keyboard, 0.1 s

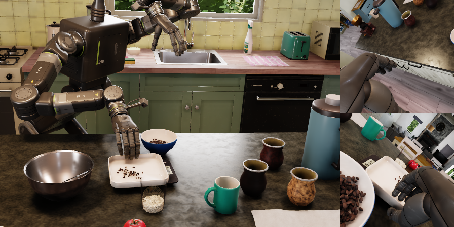R -97 616 1187, 15 91 -38, 34 -41 -85, 21, tips 15 29 124, 20 66 125, 3 65 125, -12 64 121, -28 65 109. L -5 359 1585, 0 100 0, -84 0 55, 96, tips 15 12 123, 21 -106 124, 4 -106 125, -13 -107 122, -28 -104 102. Camera 650, 1 37 93, 100 -4 0

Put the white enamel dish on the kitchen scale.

-
